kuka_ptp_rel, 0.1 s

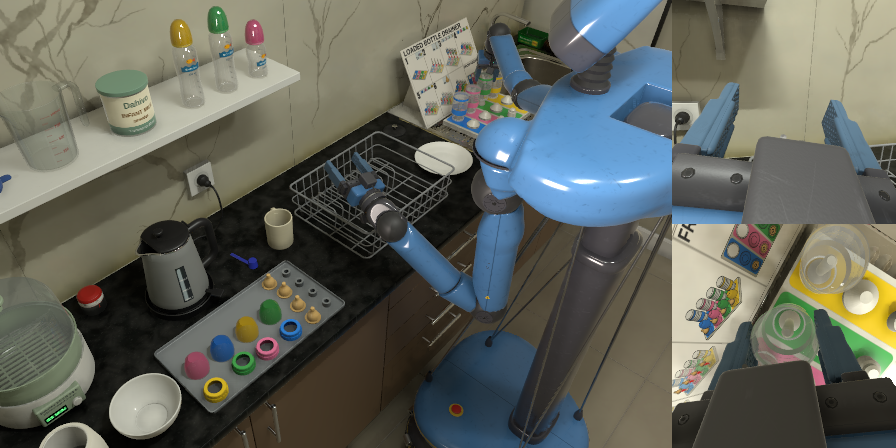R joints 40 62 46 -4 -86 10, 637 -697 129, 25 -29 -92, -76 -64 0, 55. L joints 22 -12 143 62 -38 -52, 498 256 291, 93 -20 30, -17 -98 -14, 80. Torso joints 590. Base. Camera -331 1143 1152, 52 -54 -66, -73 -69 -1

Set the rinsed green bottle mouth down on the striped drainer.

R: PTP_REL {A1 0.00, A2 -0.32, A3 -0.49, A4 0.00, A5 0.80, A6 0.05}
R: GRIP(44.4)
L: PTP_REL {A1 -0.04, A2 0.01, A3 0.00, A4 -0.06, A5 0.01, A6 0.04}
